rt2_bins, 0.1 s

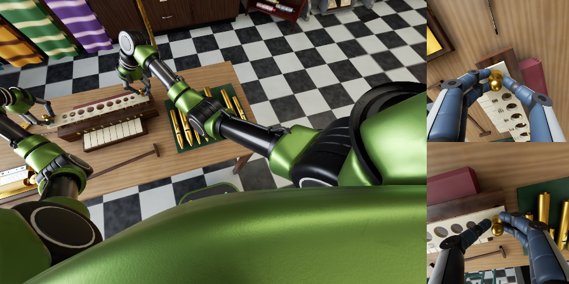R 648 162 147, 0 -1 -100, -8 -100 1, 15, tips 0 -19 144, 12 10 145, -12 15 146. L 619 557 145, -1 0 -100, 91 -41 -1, 14, tips 0 15 144, 12 -20 147, -12 -13 145. Base. Head -16 68. Camera 90 -13 751, 35 -10 -93, -28 -96 0

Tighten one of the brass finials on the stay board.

0 128 128 128 129 127 106 255 128 128 128 128 129 128 128 127 128 128 128 128 127 128 106 254 128 128 128 128 128 128 128 129 128 128 128 128 128 128
